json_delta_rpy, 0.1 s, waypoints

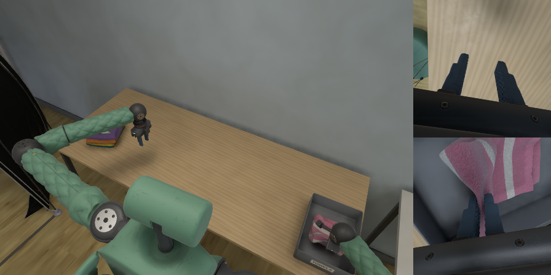R 595 -478 118, 35 0 -94, 94 1 35, 9. L 590 568 241, 0 0 -100, 100 1 0, 38. Base. Camera -189 -260 1332, 63 35 -70, 49 -87 1

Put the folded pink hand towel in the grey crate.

{"right": {"position": {"x": -14.0, "y": 0.2, "z": -33.0}, "rotation": {"roll": -0.1, "pitch": 7.2, "yaw": 0.0}, "grip": 0.05}, "left": {"position": {"x": 0.1, "y": 0.8, "z": -0.5}}}
